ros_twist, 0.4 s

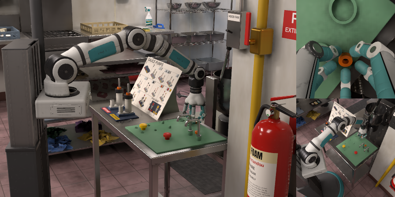R 691 295 28, 0 0 -100, 100 -5 0, 32, tips 0 -24 147, 23 -7 147, 14 20 146, -14 19 146, -23 -7 146. Base. Camera 297 -1760 756, 7 96 -28, 100 -7 0

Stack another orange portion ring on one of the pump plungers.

twist: {linear: {x: 0.000, y: 0.000, z: -0.007}, angular: {x: 0.00, y: 0.00, z: 0.00}}
gripper: {position: 0.022}
thumb: {thumb_x: 0.000, thumb_y: 0.007, thumb_z: -0.003}
index: {index_x: -0.008, index_y: 0.001, index_z: -0.002}
middle: {middle_x: -0.004, middle_y: -0.007, middle_z: -0.003}
ring: {ring_x: 0.005, ring_y: -0.008, ring_z: 0.000}
little: {little_x: 0.008, little_y: 0.002, little_z: 0.000}
cmd_vel: {linear: {x: 0.000, y: 0.000}, angular: {z: 0.000}}
